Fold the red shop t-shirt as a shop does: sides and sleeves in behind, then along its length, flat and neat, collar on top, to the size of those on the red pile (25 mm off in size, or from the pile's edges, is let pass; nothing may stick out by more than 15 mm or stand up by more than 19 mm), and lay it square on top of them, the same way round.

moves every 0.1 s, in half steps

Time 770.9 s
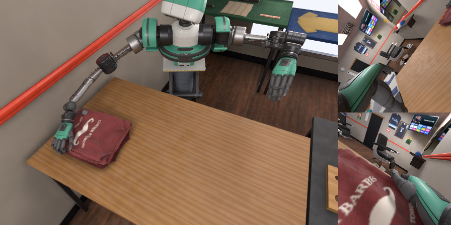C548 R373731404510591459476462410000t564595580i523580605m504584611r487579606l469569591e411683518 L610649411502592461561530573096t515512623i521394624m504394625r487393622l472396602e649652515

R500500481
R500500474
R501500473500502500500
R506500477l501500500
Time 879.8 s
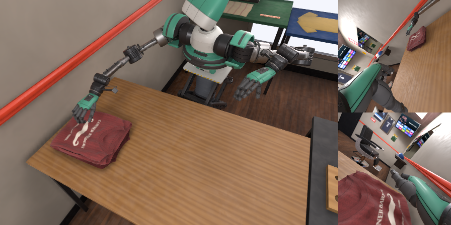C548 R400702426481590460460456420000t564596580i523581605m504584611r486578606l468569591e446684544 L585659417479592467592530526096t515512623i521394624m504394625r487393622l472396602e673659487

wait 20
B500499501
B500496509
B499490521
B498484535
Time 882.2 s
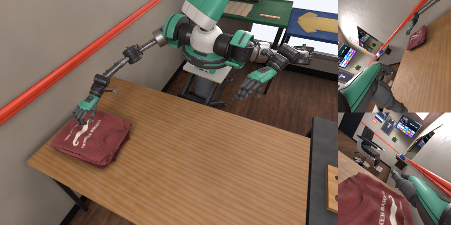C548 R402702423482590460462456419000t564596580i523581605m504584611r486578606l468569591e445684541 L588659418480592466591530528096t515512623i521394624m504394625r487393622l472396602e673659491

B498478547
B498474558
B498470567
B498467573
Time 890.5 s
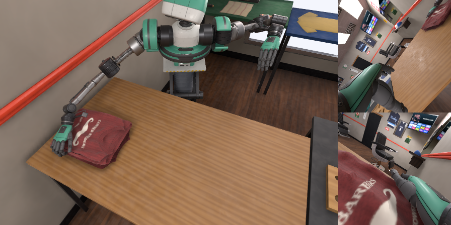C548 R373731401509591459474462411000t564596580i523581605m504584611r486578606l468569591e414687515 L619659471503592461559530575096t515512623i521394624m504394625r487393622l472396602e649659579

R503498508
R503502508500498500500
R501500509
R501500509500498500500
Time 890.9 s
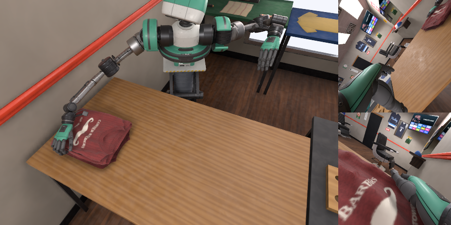C548 R373732403510591459476462411000t564596580i523581605m504584611r486578606l468569591e413688517 L619659471503592461559530575096t515512623i521394624m504394625r487393622l472396602e649659579

R501500509
R503500508499498498500
hold
hold
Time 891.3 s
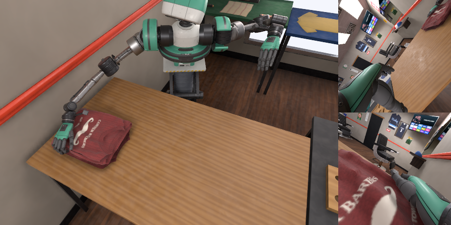C548 R374732404511590459476462411000t564596580i523581605m504584611r486578606l468569591e412688519 L619659471503592461559530575096t515512623i521394624m504394625r487393622l472396602e649659579

Rl500499501
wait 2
R499500491
R498500482
R498500475501502502500l500500499
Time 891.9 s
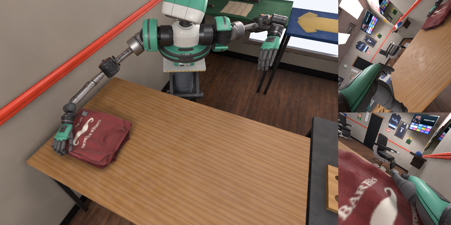C548 R373732402511591459476462411000t564596580i523581605m504584611r486578606l468568592e414688516 L619659471503592461559530575096t515512623i521394624m504394625r487393622l472396602e649659579

R500500474
R505500478
R509500484
R512498490
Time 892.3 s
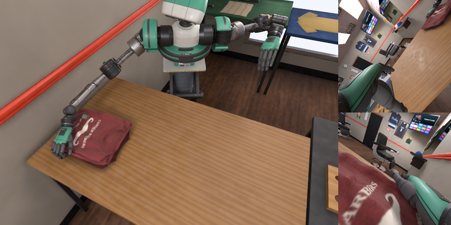C548 R374732397510591459476462411000t564596580i523581605m504584611r486578606l468568591e416687510 L619659471503592461559530575096t515512623i521394624m504394625r487393622l472396602e649659579

R517498489
R519500490
R523500487e498496504
R527500487
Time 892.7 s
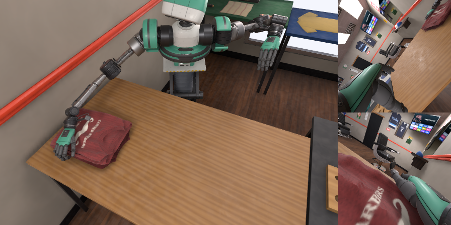C548 R379732395510591459476462411000t564596580i523581605m504584611r486578606l468568591e417687510 L619659471503592461559530575096t515512623i521394624m504394625r487393622l472396602e649659579

R530498487
R534500487
R536500486
R538500485
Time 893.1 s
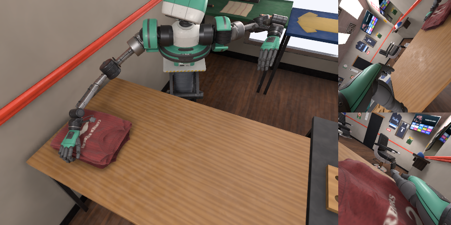C548 R386732392510591459476463411000t564596580i523581605m504584611r486578606l468568591e416688511 L619659471503592461559530575096t515512623i521394624m504394625r487393622l472396602e649659579

R541500485
R541500485
R541500485
R541500485
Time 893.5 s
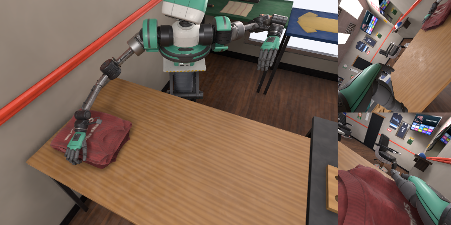C548 R395733389510591460476463410000t564596580i523581605m504584611r486578606l468568591e417688511 L619659471503592461559530575096t515512623i521394624m504394625r487393622l472396602e649659579

R539498486
R534498487
R529500490
R518500495
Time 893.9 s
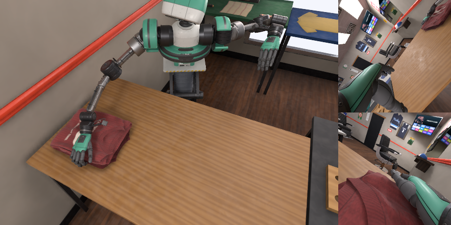C548 R401732386510591460476463410000t564596580i523581605m504584611r486578606l468568591e417689510 L619659471503592461559530575096t515512623i521394624m504394625r487393622l472396602e649659579

hold
hold
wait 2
R501500502
R501500504498500501500
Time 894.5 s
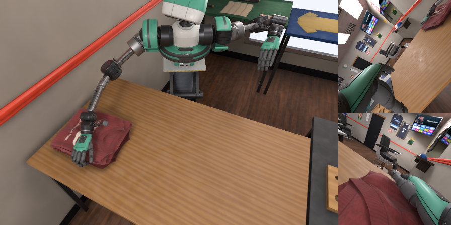C548 R402733387510591459476463410000t564596580i523581605m504584611r486578606l468568591e417689510 L619659471503592461559530575096t515512623i521394624m504394625r487393622l472396602e649659579

R502498506
R503498508
R503500508
R502500506
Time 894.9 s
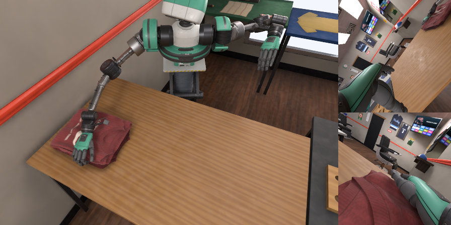C548 R402733388509591459476462411000t564596580i523581605m504584611r486578606l468568591e416689512 L619659471503592461559530575096t515512623i521394624m504394625r487393622l472396602e649659579

R502500506499500498500
R503500508
R504500509
R501500509
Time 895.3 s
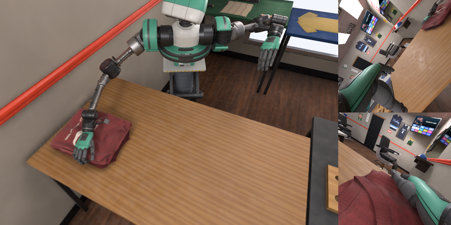C548 R403733390510590458475462411000t564596580i523581605m504584611r486578606l468568591e415689514 L619659471503592461559530575096t515512623i521394624m504394625r487393622l472396602e649659579

R503500508500498500500
R502500506
R502500506
R502500506
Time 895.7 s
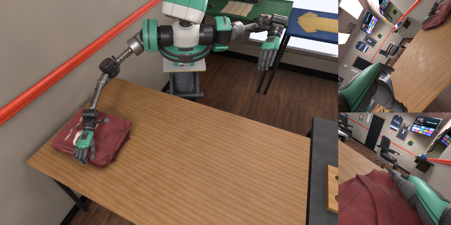C548 R403733391510590459476462411000t564596580i523581605m504584611r486578606l468569591e414689515 L619659471503592461559530575096t515512623i521394624m504394625r487393622l472396602e649659579

R503500508
R502498506
R501498504
hold
